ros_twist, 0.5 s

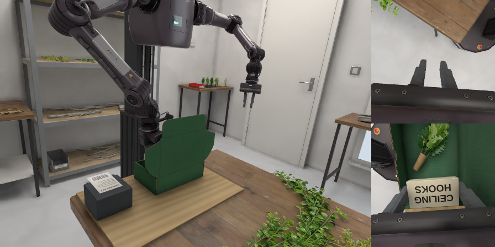R 242 -265 121, 6 24 -97, 97 -25 0, 89. L 387 333 268, 6 -24 -97, -98 -20 -1, 25. Base. Camera 766 -917 517, -50 82 -29, 84 54 7

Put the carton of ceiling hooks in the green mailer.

right_twist: {linear: {x: -0.001, y: 0.003, z: -0.038}, angular: {x: 0.00, y: 0.00, z: 0.01}}
right_gripper: {position: 0.087}
left_twist: {linear: {x: -0.001, y: 0.000, z: 0.000}, angular: {x: 0.00, y: 0.00, z: 0.00}}
left_gripper: {position: 0.025}
cmd_vel: {linear: {x: 0.000, y: 0.000}, angular: {z: 0.000}}
